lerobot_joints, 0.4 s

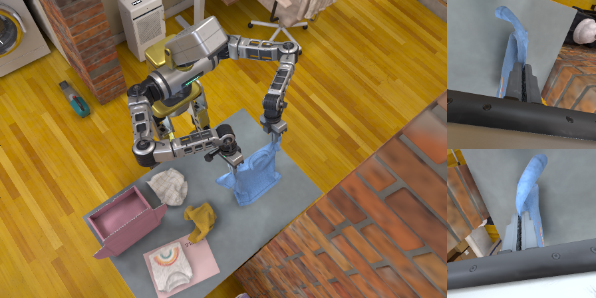R joints 108 32 -92 98 86 -87 -22, 510 -107 238, 37 -1 -93, -93 3 -37, 3. L joints 108 34 -92 98 86 -85 -28, 516 124 238, 37 -1 -93, 93 -2 37, 3. Torso joints 427. Base. Camera 803 -556 1546, -27 33 -90, 65 76 8
{"right_j1.pos": 108.1, "right_j2.pos": 31.5, "right_j3.pos": -92.3, "right_j4.pos": 97.7, "right_j5.pos": 86.2, "right_j6.pos": -86.6, "right_j7.pos": -22.1, "right_grip.pos": 3, "left_j1.pos": 107.7, "left_j2.pos": 34.3, "left_j3.pos": -92.3, "left_j4.pos": 97.5, "left_j5.pos": 86.4, "left_j6.pos": -85.3, "left_j7.pos": -28.0, "left_grip.pos": 3, "t1.pos": 426.6, "forward.pos": 0.0, "left.pos": 0.0, "turn_left.pos": 0.0}

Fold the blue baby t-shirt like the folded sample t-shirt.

{"right_j1.pos": 104.6, "right_j2.pos": 35.3, "right_j3.pos": -93.9, "right_j4.pos": 110.7, "right_j5.pos": 82.6, "right_j6.pos": -85.1, "right_j7.pos": -12.5, "right_grip.pos": 1, "left_j1.pos": 104.4, "left_j2.pos": 39.0, "left_j3.pos": -93.9, "left_j4.pos": 110.8, "left_j5.pos": 82.6, "left_j6.pos": -83.9, "left_j7.pos": -19.0, "left_grip.pos": 1, "t1.pos": 426.6, "forward.pos": -0.1, "left.pos": 0.0, "turn_left.pos": 0.0}
